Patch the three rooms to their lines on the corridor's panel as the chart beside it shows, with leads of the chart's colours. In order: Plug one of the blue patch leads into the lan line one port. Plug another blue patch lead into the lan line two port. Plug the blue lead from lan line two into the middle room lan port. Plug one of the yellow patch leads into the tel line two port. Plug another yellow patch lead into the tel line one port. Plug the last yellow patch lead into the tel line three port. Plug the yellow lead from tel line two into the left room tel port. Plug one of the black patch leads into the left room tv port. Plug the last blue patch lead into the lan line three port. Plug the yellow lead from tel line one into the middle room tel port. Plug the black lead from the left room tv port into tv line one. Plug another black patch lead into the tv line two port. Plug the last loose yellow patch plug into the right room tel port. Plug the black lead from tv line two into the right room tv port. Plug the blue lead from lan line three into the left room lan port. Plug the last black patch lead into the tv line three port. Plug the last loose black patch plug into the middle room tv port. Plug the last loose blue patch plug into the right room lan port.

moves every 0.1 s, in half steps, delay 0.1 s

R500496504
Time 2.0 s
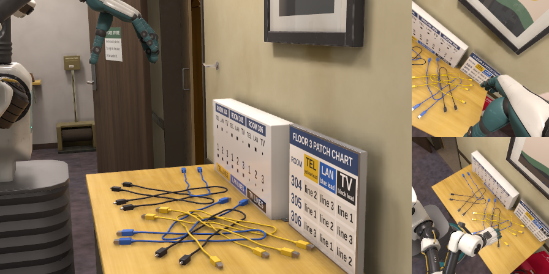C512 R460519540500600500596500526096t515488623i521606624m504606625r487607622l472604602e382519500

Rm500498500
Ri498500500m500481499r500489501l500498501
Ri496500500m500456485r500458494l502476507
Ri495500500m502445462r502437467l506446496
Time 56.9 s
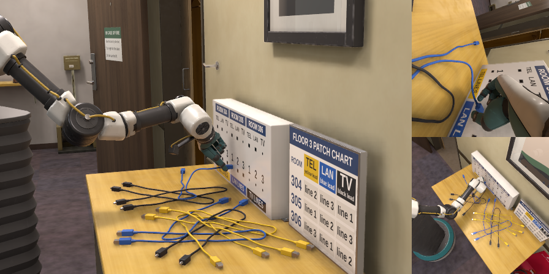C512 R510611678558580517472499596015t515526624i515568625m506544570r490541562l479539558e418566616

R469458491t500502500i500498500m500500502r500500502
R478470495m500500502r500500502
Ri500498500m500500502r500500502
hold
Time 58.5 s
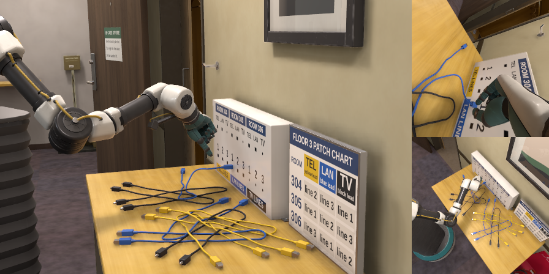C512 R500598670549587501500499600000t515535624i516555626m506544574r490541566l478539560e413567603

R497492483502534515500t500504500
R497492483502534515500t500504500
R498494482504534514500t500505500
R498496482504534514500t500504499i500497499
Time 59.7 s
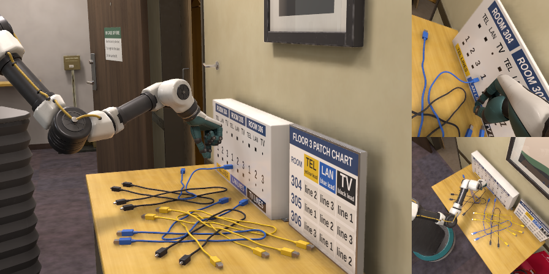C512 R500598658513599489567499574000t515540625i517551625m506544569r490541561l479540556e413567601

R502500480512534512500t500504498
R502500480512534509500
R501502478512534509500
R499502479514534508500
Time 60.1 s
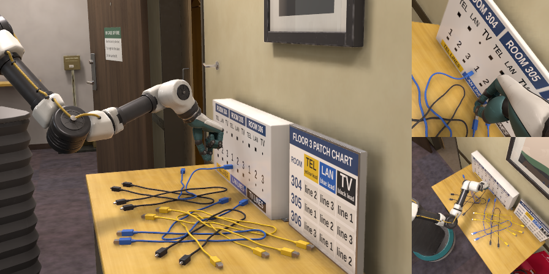C512 R500599654504600496583499556000t515540624i517551626m506544569r490541561l478540555e413566598

R501502478513534506500
R499504479515532505500
R500504481515534505500
R500504481515534505500
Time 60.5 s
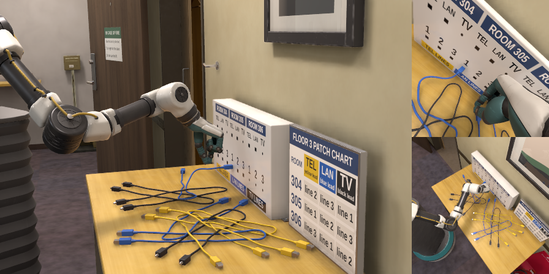C512 R500600650499600506594499535000t515539624i517551625m506544569r490541561l478540555e412565594

R499504479517534504500
R499506479515534502500
R501506478514534500500
R499506479516534499500t500504499
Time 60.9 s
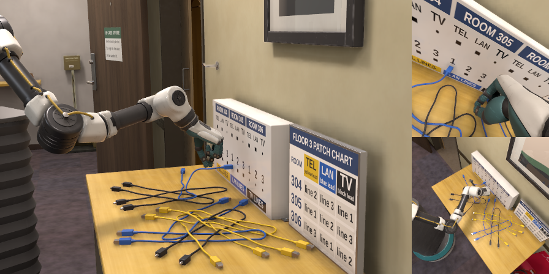C512 R501602646499598518600500508000t515539624i517551625m506544569r490541561l478540555e410564588

R499506479516534499500i500497499
R500508481516532499500
R500508481517534497500i501497499
R499510479517534497500
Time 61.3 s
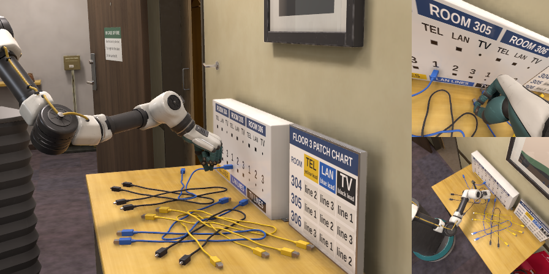C512 R501604642505595529599500485000t515539624i517551625m506544569r490541561l478540555e407563584

R497510480516534495500
R498510482516534495500
R498512482516534495500
R498514482515534493500
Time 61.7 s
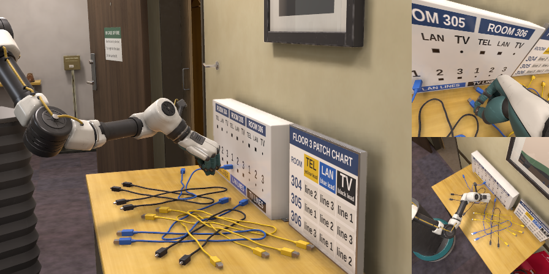C512 R502606638515592537593499464000t515539624i518551626m506544569r490541561l478540555e404564582

R498516482512534493500
R498518482512534493500
R499518487512530493500t500503499
R498518489509524492500
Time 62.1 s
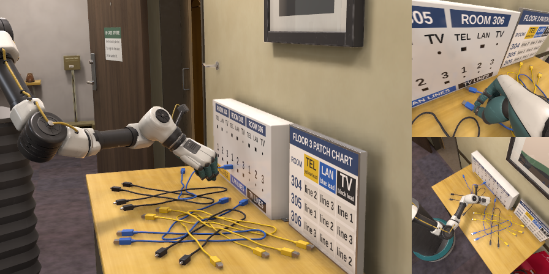C512 R502609634528587540582500443000t515540624i518551626m506544569r490541561l478540555e401568584

R499520491506518494500
R501526490
R500524493
hold
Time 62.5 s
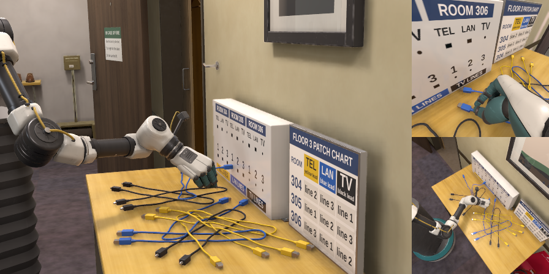C512 R503614632537584540574500432000t515539624i518551625m506544569r490541561l478540555e398571587

hold
hold
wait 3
R501498502
hold
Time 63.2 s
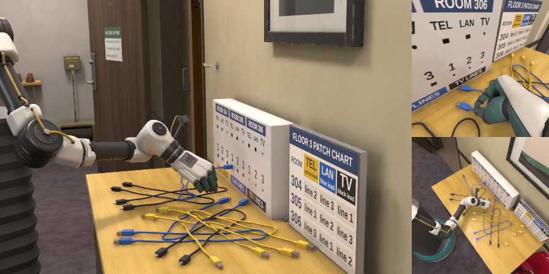C512 R503616631537584540574500433000t515539624i518551625m506544569r490541561l478540555e397572587

hold
hold
R510502513502500499500
R521508522
R526512526
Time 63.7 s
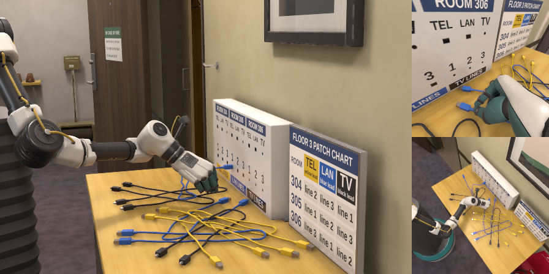C512 R504617632537584540574500433000t515539624i518551625m506544569r490541561l478540555e398573589

R521516522
R512514516
R505514509
R501510502
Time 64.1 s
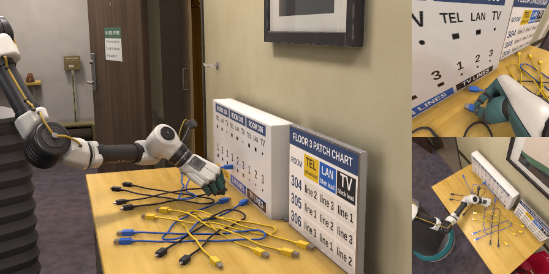C512 R508620637537584541574500433000t515539624i518551625m506544569r490541561l478540555e399575597

R500504500
R497500499500502500500
hold
R498496501
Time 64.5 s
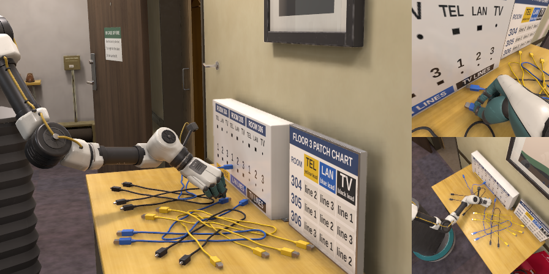C512 R509622637537584540573500432000t515539624i518551625m506544569r490541561l478540555e399576599

hold
hold
R498496501t500502499i500499499l501500501
Rt500495500i499506501m500500502r500500502l501500502
Rt500488500i498515501m500500505l500500502
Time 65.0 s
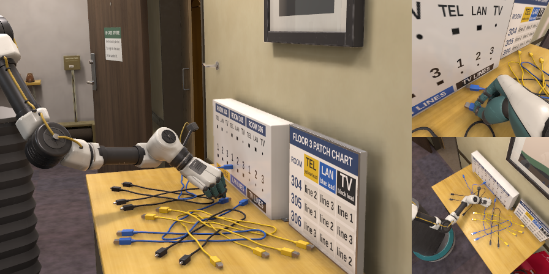C512 R509622637537584540573500432000t515539624i518551625m506544569r490541561l479540555e399576599

Rt500487500i498516500m500500505r500500502
Rr500500502l500500502
Rt500496500r500500502
Rr500500502l500500502
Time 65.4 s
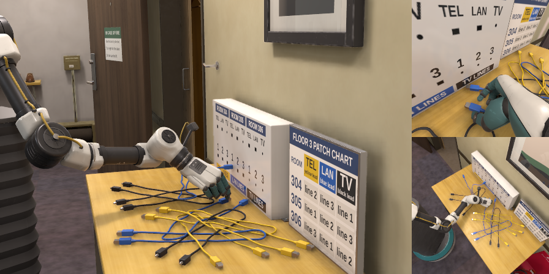C512 R509622637537584540573500432014t515526624i516567626m506544574r490541564l478540558e399576599

Ri499500500
Rt500501500r500499501
hold
Rr500499501
hold
R498500501
R498504501
R498508501
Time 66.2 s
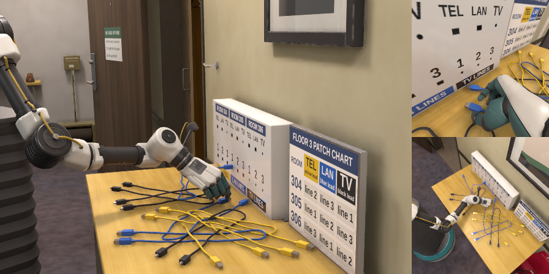C512 R509622637537584540573500432014t515527624i515568626m506544574r490540566l478540559e399576599

R498512501
R498512501
R498508501
R498502501
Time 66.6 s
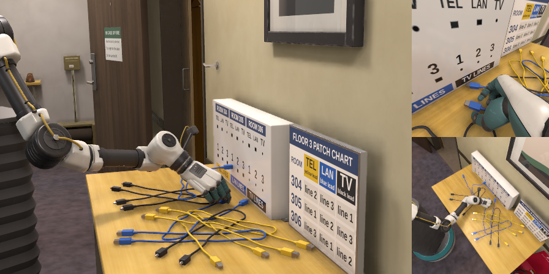C512 R509625637537584540573500432014t515527624i515568626m506544574r490540566l478540559e399577601

hold
R498500501
hold
Rt500500501
Rt500505500i501494500
Ri501494499
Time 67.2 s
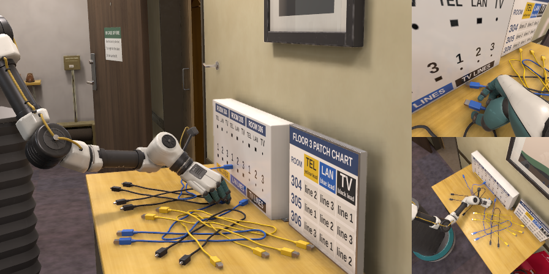C512 R509625637537583541573500432014t515527624i515568626m506544574r490540566l478540559e399577601

Rt501515496i502485496m500500498r500500498l501500499
R498500501t502525491i504476490m500500497r500500497l501500497
Rt502525490i504477490m500500497r500500497
Rt501516494i502484494m500500497r500500497l501500498
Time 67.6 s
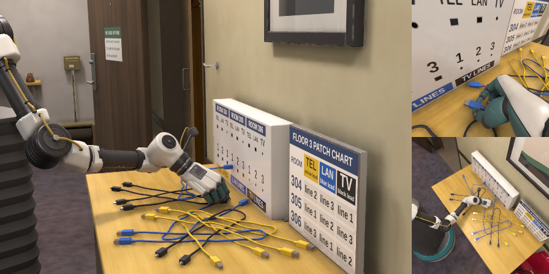C512 R509626637537584541573501432002t517534623i517559624m506544571r490540563l479540557e399577601

R498496501t500513496i501487496m500500497r500500497l501500498
R498490501t499507498i501492498m500500497r500500497l500500498
R498482501m500500497r500500497l500500498
R492472503m500500497r500500497l500500498
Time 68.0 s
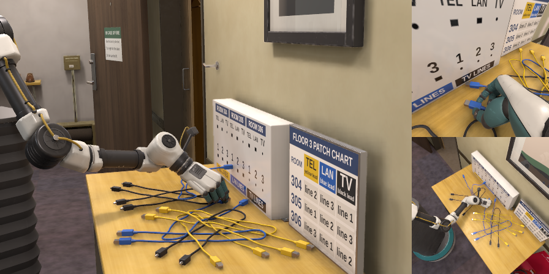C512 R509625637537584540573500432003t516534623i516559625m506544568r490540560l479540555e399577601

R484464505t501510497i502489496m500500497l500501498
R478456506
R478452506m500500497r500501498l500501498
R484460505
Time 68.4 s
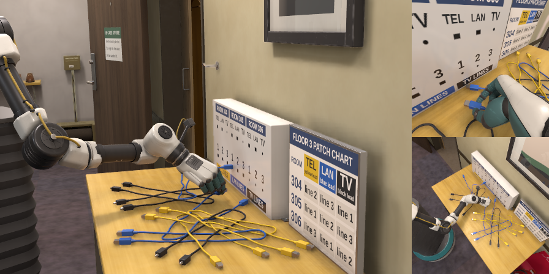C512 R506618637537584540573500432003t516534623i516559624m507544565r490540558l479541552e398576597

R492468503
R498466504m500501499r499502499l500501500
R499460506
R497458511
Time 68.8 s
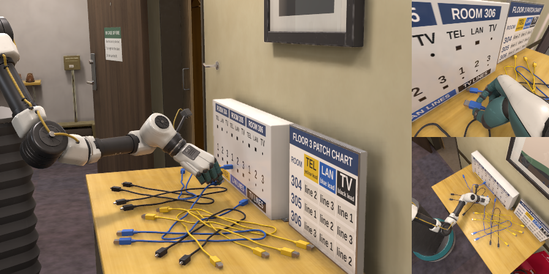C512 R505611638537584540573500432003t515534623i516559624m507545562r490542556l478542551e399574593

R496462512
R496476509
hold
R498496504
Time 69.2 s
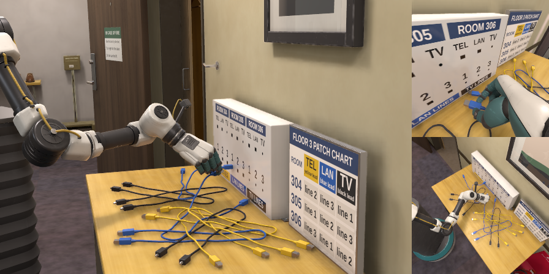C512 R504606639537584540573500432003t515534623i516559624m507545562r490542556l478542551e400573592

hold
hold
hold
R496498505500506500500
